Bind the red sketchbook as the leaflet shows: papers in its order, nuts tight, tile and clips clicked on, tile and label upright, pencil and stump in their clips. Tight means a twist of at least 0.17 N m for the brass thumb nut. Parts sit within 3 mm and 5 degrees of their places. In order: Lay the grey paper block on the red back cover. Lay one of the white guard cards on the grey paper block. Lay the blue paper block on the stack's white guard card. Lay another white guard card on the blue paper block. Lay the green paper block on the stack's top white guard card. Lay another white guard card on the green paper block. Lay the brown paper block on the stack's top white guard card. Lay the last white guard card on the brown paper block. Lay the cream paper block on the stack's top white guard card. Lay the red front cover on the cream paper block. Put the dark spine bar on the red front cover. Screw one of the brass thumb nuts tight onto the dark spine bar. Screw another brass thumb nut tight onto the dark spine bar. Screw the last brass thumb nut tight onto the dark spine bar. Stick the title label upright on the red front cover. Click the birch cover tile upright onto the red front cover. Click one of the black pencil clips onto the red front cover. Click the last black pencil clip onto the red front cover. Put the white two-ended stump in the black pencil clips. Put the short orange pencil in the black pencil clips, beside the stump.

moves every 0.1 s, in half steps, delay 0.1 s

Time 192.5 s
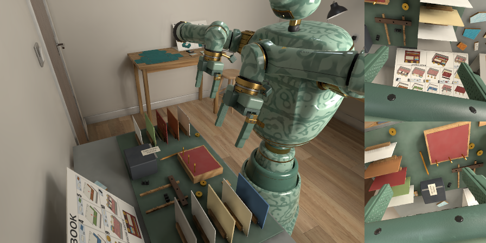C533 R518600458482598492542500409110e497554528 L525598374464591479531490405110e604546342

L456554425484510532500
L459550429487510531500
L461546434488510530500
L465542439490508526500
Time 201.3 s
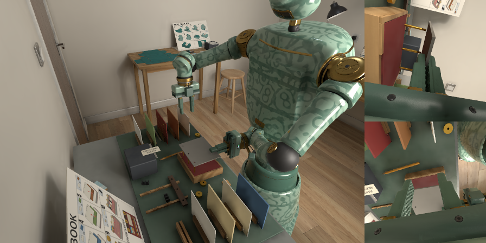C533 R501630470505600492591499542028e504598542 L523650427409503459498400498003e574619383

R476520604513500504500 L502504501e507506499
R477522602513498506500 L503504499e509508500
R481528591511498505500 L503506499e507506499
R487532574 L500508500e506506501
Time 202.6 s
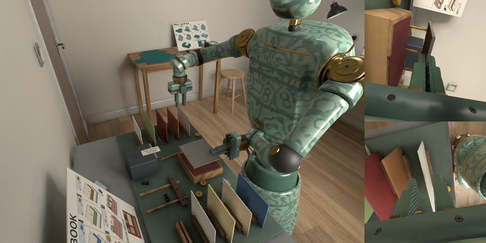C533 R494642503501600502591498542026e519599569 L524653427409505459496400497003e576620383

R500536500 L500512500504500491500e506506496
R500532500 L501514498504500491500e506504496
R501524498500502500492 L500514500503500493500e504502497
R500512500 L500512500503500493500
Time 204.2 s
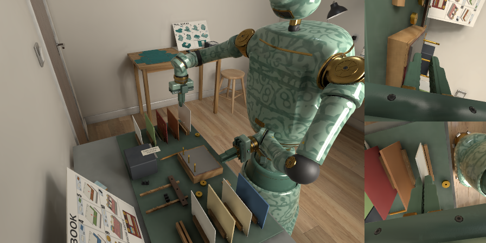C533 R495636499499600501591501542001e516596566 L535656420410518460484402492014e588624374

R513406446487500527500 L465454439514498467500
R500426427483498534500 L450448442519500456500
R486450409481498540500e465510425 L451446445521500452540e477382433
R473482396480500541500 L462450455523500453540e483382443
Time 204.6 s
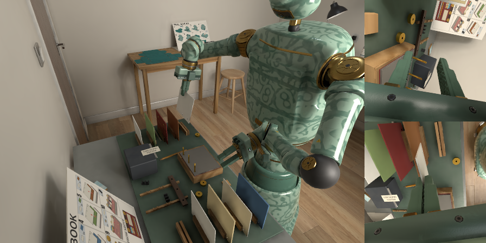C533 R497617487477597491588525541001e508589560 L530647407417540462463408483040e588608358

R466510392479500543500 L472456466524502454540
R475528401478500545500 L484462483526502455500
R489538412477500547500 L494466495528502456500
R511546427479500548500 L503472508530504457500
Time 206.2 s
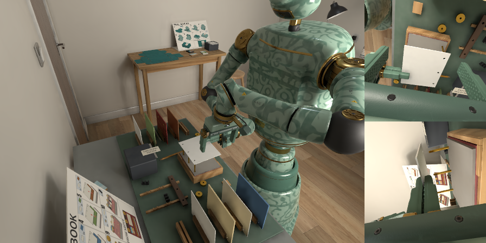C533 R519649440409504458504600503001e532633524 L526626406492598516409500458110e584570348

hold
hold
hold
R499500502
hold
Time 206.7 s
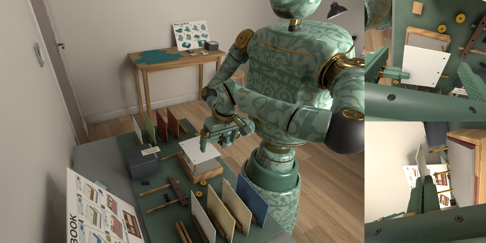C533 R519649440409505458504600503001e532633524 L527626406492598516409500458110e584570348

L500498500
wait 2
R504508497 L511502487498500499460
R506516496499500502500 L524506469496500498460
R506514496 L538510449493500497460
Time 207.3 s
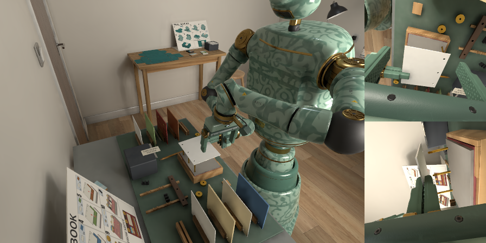C533 R519650440409505458504600503001e532633524 L527626405493599515409500458089e585570347

R503508499 L547512434489500495460
R500506500 L555514424489500495477
R499506502 L561516416487500494500
R502504501 L564518413487500494500
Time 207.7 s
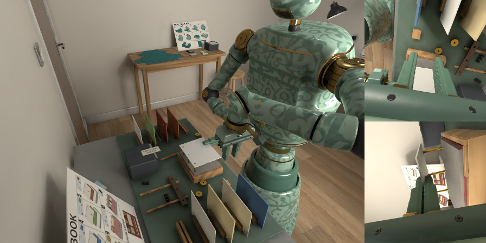C533 R519653439409504458503600503001e533634524 L538629389496600508409500458026e600570340

R503502499 L562522417487500494500
R503504499 L556528425
R500508500 L548534439495502496500
L534530457
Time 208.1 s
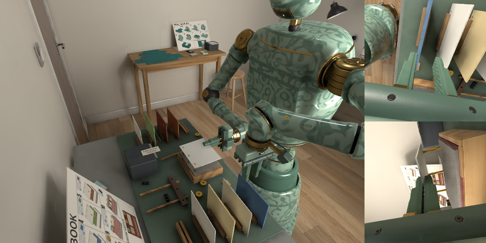C533 R519653439409504458503600503001e533634524 L550634373499600501409499458026e613571337

L522520473498500499500
L512510488
hold
L500500500
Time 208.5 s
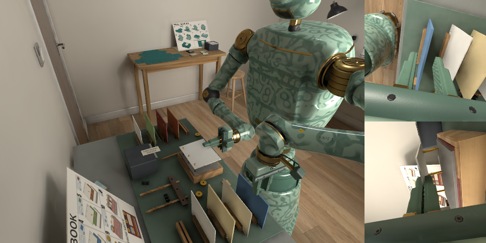C533 R519654439409504458503600503001e534634524 L555639366500600500409500458026e620573336

hold
L500502500
R500506500502500496500 L500518500
R500512500503500493500 L500534500
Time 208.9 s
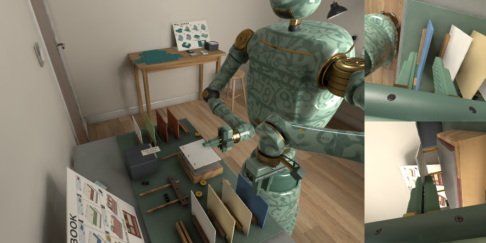C533 R519654439409504458503600503001e534634524 L555639366500600500409500458026e620573336

R500516500504500491500 L498542499
R500516500505500489500 L500538500500500500492
R500514500505500489500 L500522500
R502512501504500491513 L500506500501500503476
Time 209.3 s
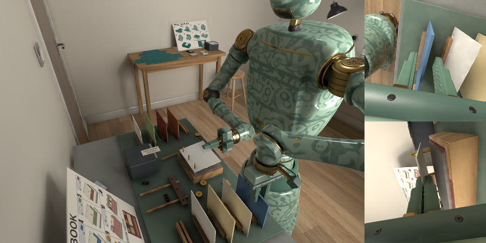C533 R519658439410512459511599507001e534634524 L555648366501600500409501458018e619577336

R502508501503500495500
hold
hold
R501498503 L499496502
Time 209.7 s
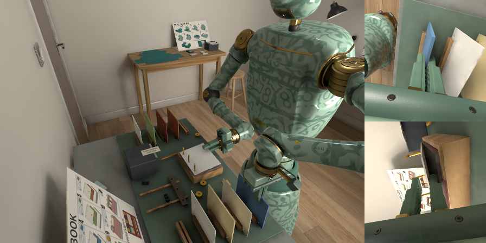C533 R519659439410516459514599508014e534635524 L555648366500600500409500458003e620577336

R509496513e499500506 L500484500
R518494527e503502517 L501468503
R519494543e504500533 L497450510
R511492556e499496548 L491438518
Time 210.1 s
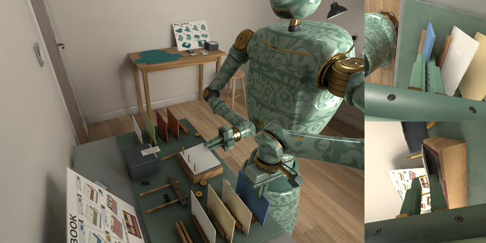C533 R522659443410516459514599508014e534635526 L555644366499600501409500458003e620576336

R495484566e487486558 L485424526495500506500
R476474564501502498526e477474562 L481412535492500516500
R452462539508502484500e461460548 L476404540489500523500
R433454514516500468500e447452532 L466406543487500527500
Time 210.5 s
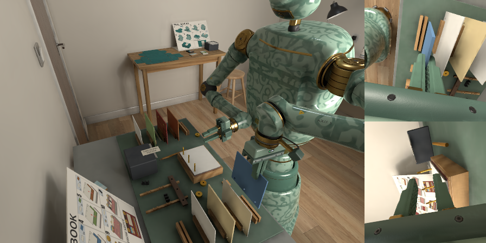C533 R519655456411519460517598510039e532631538 L551626373491599496410490458003e618570336

R424450501519500456500e443448521 L440426546486500533500
R425448499521500452540e447446514 L417452548483500540500
R438450499519498451540e454448504 L402484546479500543500
R456454499519498451540e458454495 L399510544480500546500
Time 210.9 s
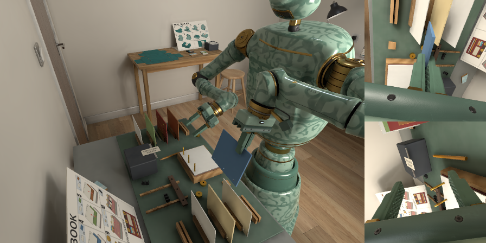C533 R502644457422553465547585523080e520620544 L537612383465592484416462461003e608564338

R477462498517496451500 L408530547480500546500
R493468497516496448500 L426540551480500546500
R510474498515496447500 L452548559479502548500
R519476498515496447500 L473554565479502548500e436578549
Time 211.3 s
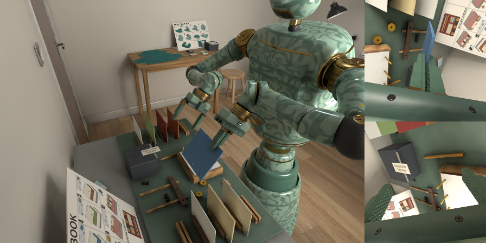C533 R498636456453584473577554535110e510609540 L518621395435569469437428471003e585576347

R523476498515496447500 L496562572480502546500
R523476498514496449500 L511568574478500545500
R523476498513496451500 L521570577478500545500
R521476497511498454500 L524568578478500545500
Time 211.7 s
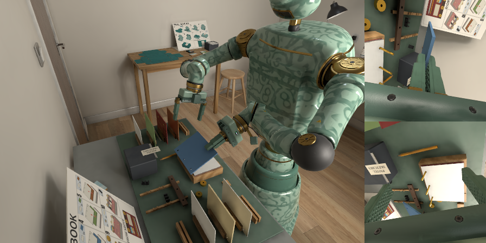C533 R502631456484597481588523541110e505601536 L518632408418542462462409482003e577592357

R516482499508498464500 L525564572480502541500
R511488501505498476500 L524558565482502538500
R506494501503500488500 L519544552486502529500
R504498500502500496500 L515528534491502518500e520548541
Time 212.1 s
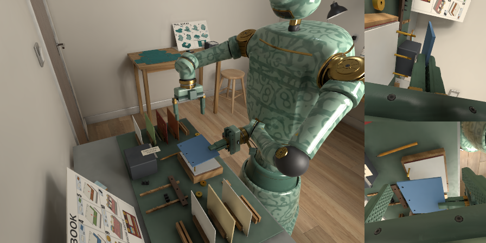C533 R505627456507599486591499542110e501594533 L523646424409508458493400496003e578619378

L508514515496500509500
L503506504
hold
hold
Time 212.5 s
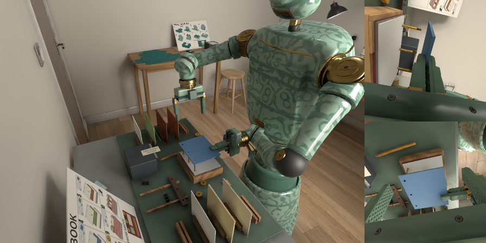C533 R505627456508599486590499543110e501594533 L524648426409503458497400498003e580623381

hold
hold
hold
L502498501
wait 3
L502508501500502500500
L504514502
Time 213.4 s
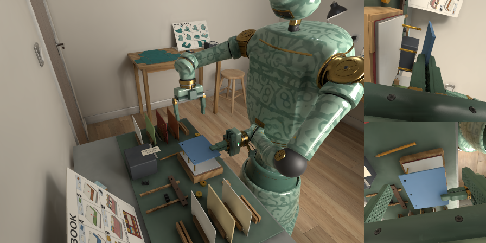C533 R505628456508599486590499543110e501594533 L524648426409504458497400498003e580623381

L502512501e511508501
L501508503e513510502
L501506503
L500504500
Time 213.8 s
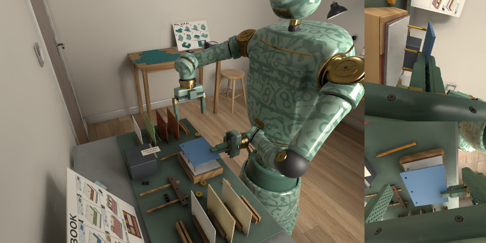C533 R505627456508599486590499543110e501594533 L524651427409504459497400498003e582624382

L501504498
L503504499
L502506501
L500508500
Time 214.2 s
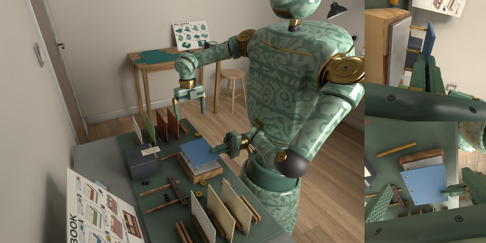C533 R505628456508599486590499543110e501594533 L524652427409504459497400498003e582624382

hold
hold
hold
L500504500504500497500
L500512500505500494500
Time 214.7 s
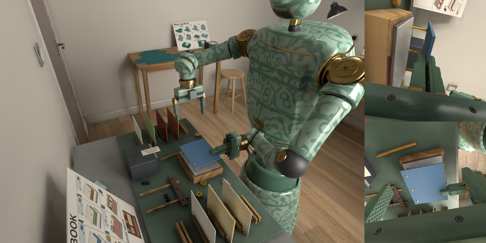C533 R505627456508599486590499543110e501594533 L524653427409504459496400498003e582625382

L500514500504500491500
L500514500503500490500
L500514500504500491500
L500514500504500491511
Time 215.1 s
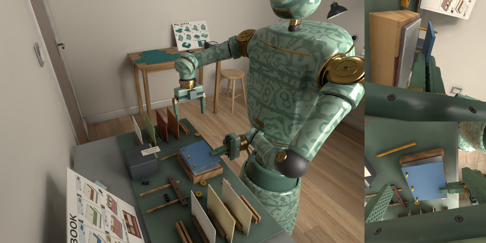C533 R505627456508599486590499543110e501594533 L524656427409510459491401495003e582624382

hold
hold
hold
L504498500
L518498500
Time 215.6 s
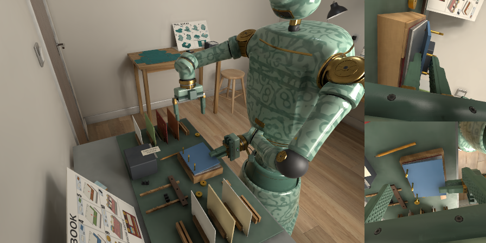C533 R505628456508599486590499543110e501594533 L524658427410515459487401493014e582624381

L532496498
L545494486
L552492472e532500467
L547484454
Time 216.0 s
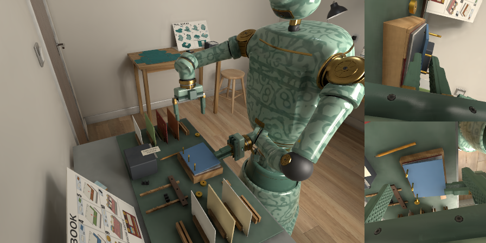C533 R505627456508599486590499543110e501594533 L530657425410515460486401493014e586626379

L531474441501500498512
L495464437509500482500
L463456440515498465500
L447448443519498456500
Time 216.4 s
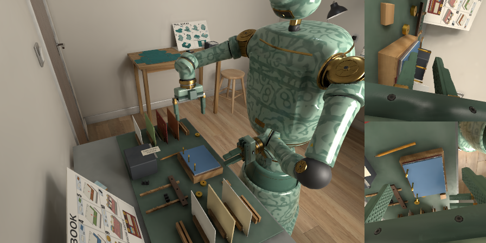C533 R505627456508599486590499543110e501594533 L535652414411521460481402491026e591619366

L450448442521500452500
L464452441521500452500
L482460440521500452500e510386443
L502468441524500451500
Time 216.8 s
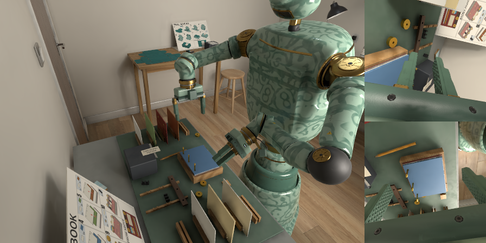C533 R505628456508599486590499543110e501594533 L525640399427560467446420476026e588590349

L518476440524500451500
L534484439522500451500
L544490437522498451500
L547496431522498451500
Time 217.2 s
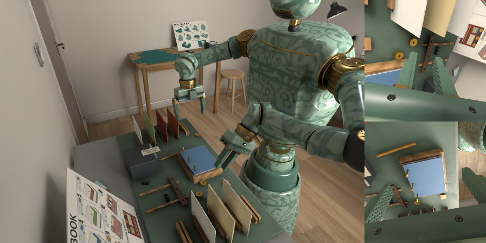C533 R505627456508599486590499543110e501594533 L529636386454586479421449465026e600575340

L545502422522500451500
L538510412522500455500
L532518411520500459500
L523516429514500467500
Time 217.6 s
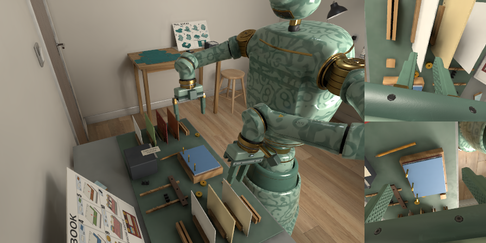C533 R505627456508599486590499543110e501594533 L537636371482598493411481459026e608571338

L516510452509500478500
L510506476503500488500
hold
hold
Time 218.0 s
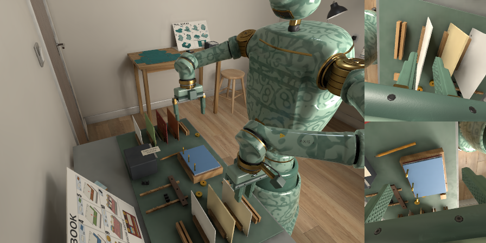C533 R505628456508599486590499543110e501594533 L540639360500600501409500459026e609571337

hold
hold
L500518500
L503536499
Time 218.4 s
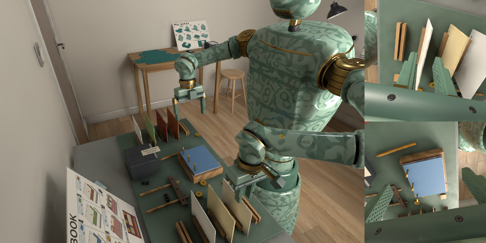C533 R505628456508599486590499543110e501594533 L541639360500600501409500459026e609571337

L503542499498498499500
L500536500498498499492
L501522503
L502506501499500502482
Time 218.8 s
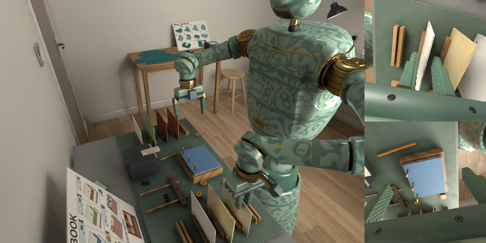C533 R505628456508599486590499543110e501594533 L541648360501600500409501458018e608575338

L502500501
L500496500
L498484499
L497466501
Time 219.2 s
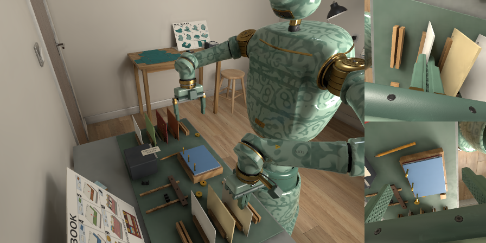C533 R505627456508599486590499543110e501594533 L541648360500600500409500458001e608575338

L496450509
L492436521498500504500
L489424537493500514500
L489416550487500527500
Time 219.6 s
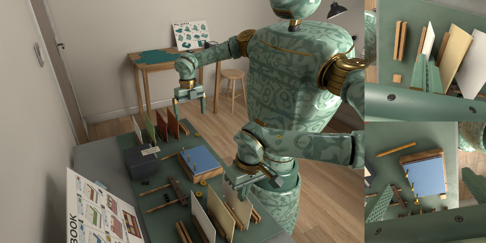C533 R505628456508599486590499543110e501594533 L540636363498600499409498458001e608569338

L489410559483500536500
L482412565482500542500e499460502
L468436571481502544500e471474508
L452466572478502545500e445492513
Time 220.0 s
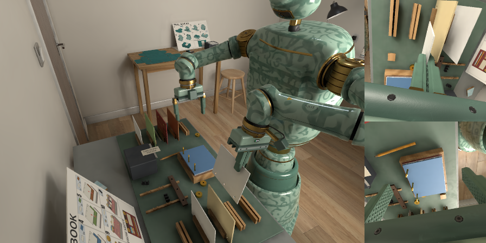C533 R505627456508599486590499543110e501594533 L536618376470594486414467460001e607562338

L436502571478500545500
L428528570480500546500
L434548572479500548500
L448556575479502548500
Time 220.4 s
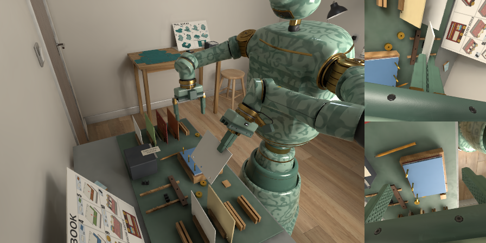C533 R505628456508599486590499543110e501594533 L522619391441576472431434469001e587569346

L471560575479502548500
L490564575478500549500
L509568578476500549500
L522568578477500547500
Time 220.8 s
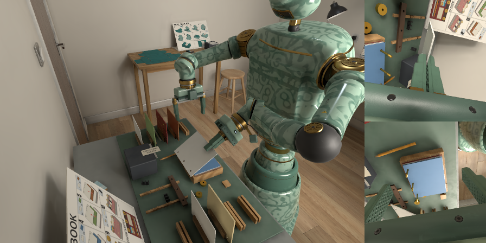C533 R505628456508599486590499543110e501594533 L517632408419545463459411481001e573594361

L530566575478502545500
L531560568480502541500e527616582
L526546552484500532500e534590563
L518532536489500519500e528558543
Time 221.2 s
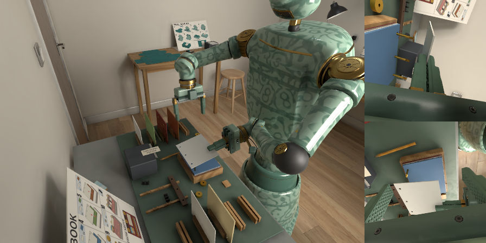C533 R505627456508599486590499543110e501594533 L521644422410515459487401493001e576614375

L511518519493500510500
hold
hold
hold
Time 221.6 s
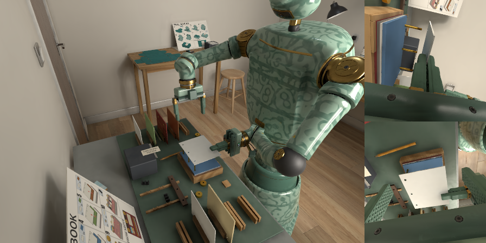C533 R505627456508599486590499543110e501594533 L524648427409503458497400498001e580622381

R482502509502500501460 L500508500
R460506523504500502460 L502514501501502498500
R433510537507500503460 L502512501e511508501
R411512546511500505460 L502508501500500500500e513510500
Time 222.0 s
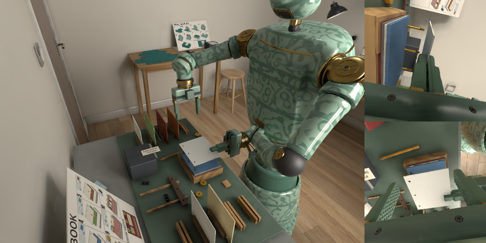C533 R499629459507599488590499543069e502593536 L524650427409504459496400498001e580623381

R399514553511500505465 L500506500
R392516557511500505500e502504510 L500504500
R389518560512500508500e502506501 L502504501
R390520558512502508500e501506494 L503504499
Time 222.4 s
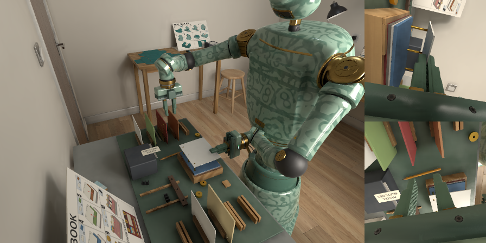C533 R477632470504600496590498543026e502593538 L524651427409504459496400498001e581624382

R400526554508502506500 L503506499
R414534549505500504500 L500508500
R437532538
R458524526
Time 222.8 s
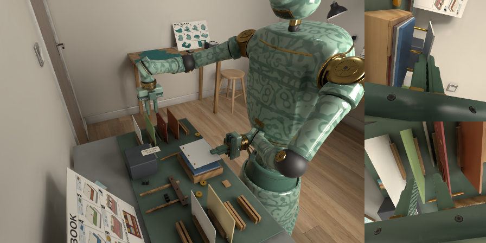C533 R457638482502600502591497542026e502596535 L524653427409504459496400498001e581624382

R480512513
R494502504501500503500
R500498500
hold
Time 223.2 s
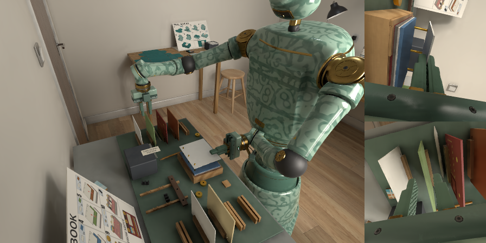C533 R453641484502600502591498542026e502596535 L524653427409504459496400498001e581624382

hold
hold
R502516501 L500504500502500496500
R502536501 L500510500503500493500
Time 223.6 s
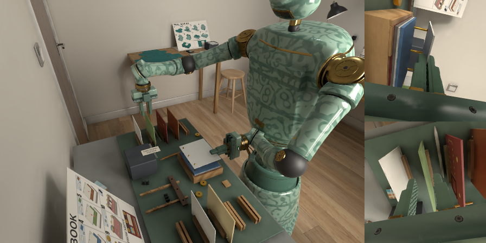C533 R453641484501600502591498542026e502596535 L524653427409505459496400498001e581624382

R502542501 L500512500504500491500
R502536501499500502492 L500512500504500491500
R502522501 L500510500504500491500
R502508501500500500482 L500510500504500491513
